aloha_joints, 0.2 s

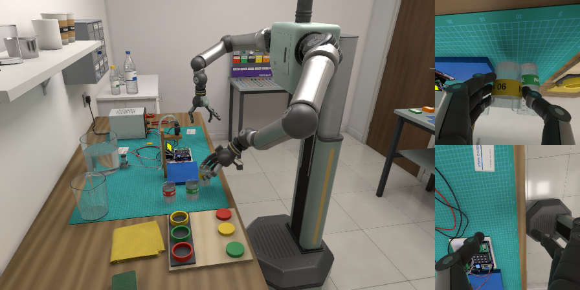R joints 77 63 -97 110 -75 -12 -43, 441 -334 137, 0 0 -100, -100 1 0, 80, tips 0 -50 145, 23 102 129, 0 48 146, -23 102 130. L joints 54 53 -116 120 26 -59 -14, 477 166 87, 70 -11 -70, 15 99 -1, 46, tips 0 32 145, 23 -27 146, 0 -32 147, -23 -29 146. Torso joints 811. Base. Camera 613 1211 710, -15 -89 -42, -99 17 1
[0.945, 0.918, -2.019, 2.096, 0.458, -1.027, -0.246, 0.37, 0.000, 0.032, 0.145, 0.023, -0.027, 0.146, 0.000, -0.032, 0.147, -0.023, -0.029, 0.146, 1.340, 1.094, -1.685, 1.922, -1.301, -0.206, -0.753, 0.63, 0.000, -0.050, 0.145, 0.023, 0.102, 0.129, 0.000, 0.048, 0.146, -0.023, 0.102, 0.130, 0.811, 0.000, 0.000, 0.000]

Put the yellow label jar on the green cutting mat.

[0.919, 0.982, -2.099, 2.136, 0.657, -1.008, -0.362, 0.25, 0.000, 0.021, 0.142, 0.023, -0.025, 0.146, 0.000, -0.024, 0.146, -0.023, -0.024, 0.146, 1.339, 1.094, -1.686, 1.920, -1.299, -0.207, -0.754, 0.63, 0.000, -0.050, 0.145, 0.023, 0.102, 0.129, 0.000, 0.048, 0.146, -0.023, 0.102, 0.130, 0.812, 0.000, 0.000, 0.000]
